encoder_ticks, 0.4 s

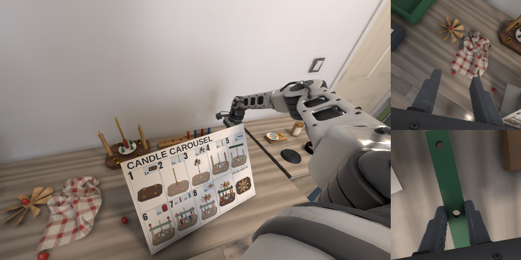R joints 86 60 -123 51 -56 61 -92, 469 -520 68, 6 16 -99, 95 -31 1, 25. L joints 114 74 -73 130 93 -98 -124, 380 280 432, 56 0 -83, 0 -100 0, 40. Torso joints 473. Base. Head -36 37. Camera 110 -51 560, 64 -47 -61, -59 -81 0
3026,2730,654,2627,1414,2741,1001,25,3347,2891,1221,3526,3104,936,632,40,473,0,0,2048,1640,2472

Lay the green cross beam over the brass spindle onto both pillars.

3170,2764,644,2687,1346,2817,1242,0,3347,2891,1221,3526,3104,936,632,40,473,0,0,2048,1641,2472
